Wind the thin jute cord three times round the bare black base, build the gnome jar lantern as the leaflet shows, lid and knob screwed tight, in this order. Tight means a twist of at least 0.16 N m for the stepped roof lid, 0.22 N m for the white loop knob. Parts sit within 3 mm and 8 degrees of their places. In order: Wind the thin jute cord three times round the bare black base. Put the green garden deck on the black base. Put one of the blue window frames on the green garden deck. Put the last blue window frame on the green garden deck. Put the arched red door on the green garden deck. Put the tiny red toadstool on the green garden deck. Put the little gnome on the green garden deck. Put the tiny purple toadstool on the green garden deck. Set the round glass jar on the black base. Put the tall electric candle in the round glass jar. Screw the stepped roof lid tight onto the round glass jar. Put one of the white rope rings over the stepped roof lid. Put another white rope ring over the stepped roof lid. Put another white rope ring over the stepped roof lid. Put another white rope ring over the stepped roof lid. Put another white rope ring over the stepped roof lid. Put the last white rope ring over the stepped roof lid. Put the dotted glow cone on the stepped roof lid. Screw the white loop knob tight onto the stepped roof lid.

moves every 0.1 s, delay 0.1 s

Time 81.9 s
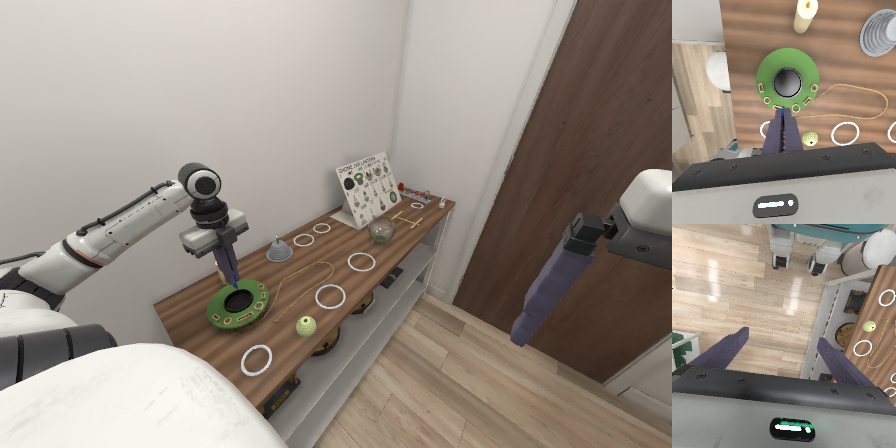C532 R561555272500600500424500565128e589482203 L434606353500600500552500585003e387563301 E540532

B476500500
B480500500
B485500500
B490500500
B495500500
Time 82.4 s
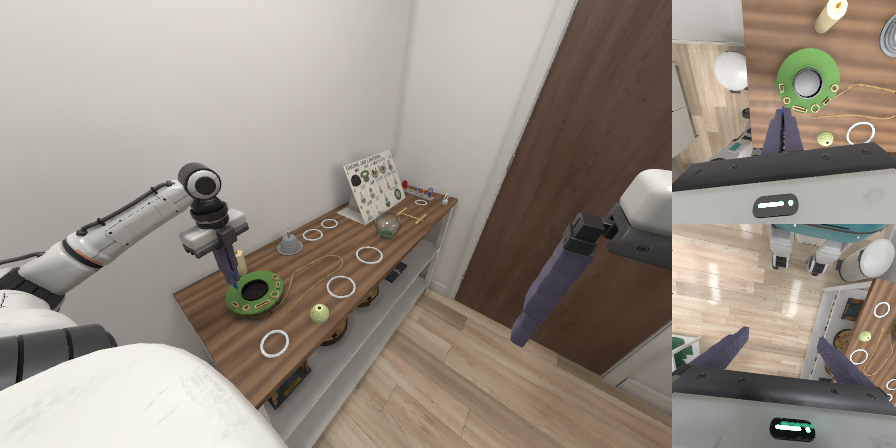C532 R561555272500600500424500565128e589482203 L434606353500600500552500585003e387564301 E540532

hold
hold
L492504508e498496499
L484508514500499500500e496493497
L485513512e497496497
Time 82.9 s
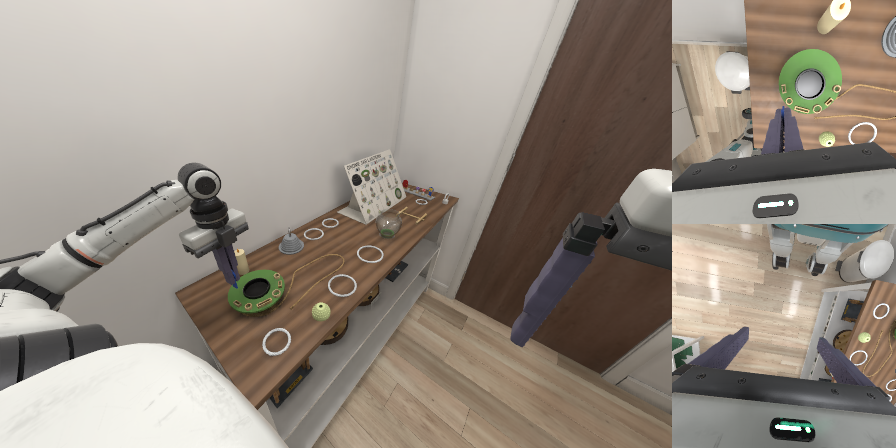C532 R561555272500600500424500565128e589482202 L433607354500600500552500585003e386563300 E540532

L492515508501499500500e498499497
L497510503e499502497
L499503501
hold
hold
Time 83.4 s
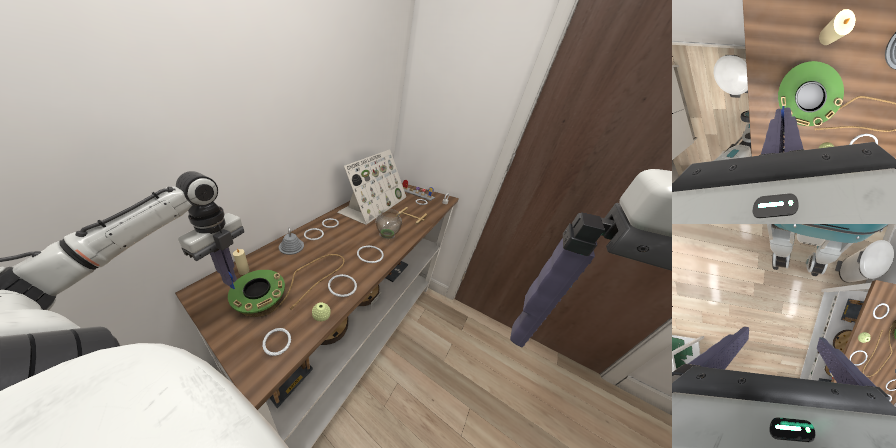C532 R561555272500600500424500565128e589482202 L429612358500600500551500586003e385562299 E540532

hold
L500513500500501500500
L499527500500502500500
L499533500
L500529500
L500517500
